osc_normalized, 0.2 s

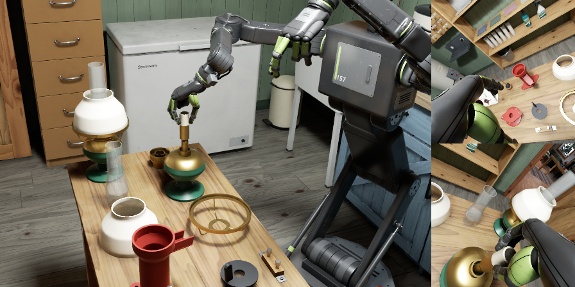R 588 -267 271, 2 0 -100, 75 -67 1, 22, tips 14 26 124, 24 62 125, 6 66 125, -10 43 56, -22 42 51. L 563 125 559, 0 0 -100, -100 0 0, 96, tips 15 12 123, 23 -106 124, 6 -106 125, -10 -40 66, -21 -39 60. Base. Camera 1408 846 939, -57 -67 -48, -77 64 4

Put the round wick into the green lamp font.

[0.001, 0.006, -0.063, 0.000, 0.000, 0.000, 0.85, 0.000, 0.000, 0.000, 0.000, 0.000, 0.000, 0.000, 0.000, 0.000, 0.000, 0.000, 0.000, 0.000, 0.000, 0.000, 0.001, 0.002, -0.001, 0.000, 0.000, 0.000, -1.00, 0.000, 0.000, 0.000, 0.000, 0.000, 0.000, 0.000, 0.000, 0.000, 0.000, 0.000, 0.000, 0.000, 0.000, 0.000, 0.000, 0.000, 0.000]
